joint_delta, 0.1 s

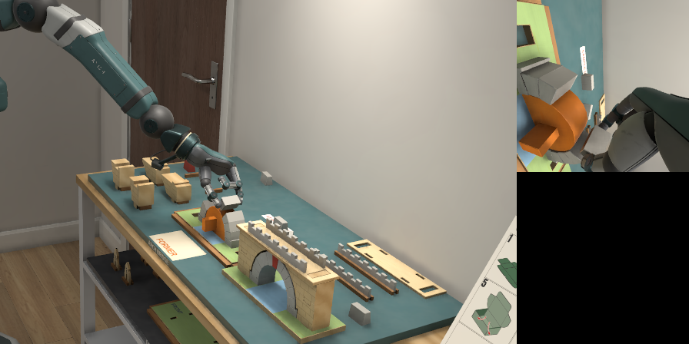R joints -45 69 65 -11 -62, 636 548 116, 74 0 -67, 0 100 0, 23, tips 15 19 124, 15 70 126, 7 43 69. Torso joints 731. Base. Camera 1908 -200 732, -79 51 -35, 52 85 7

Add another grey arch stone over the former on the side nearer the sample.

R501508492501500485t501504499i500496499m500500500 B500500500
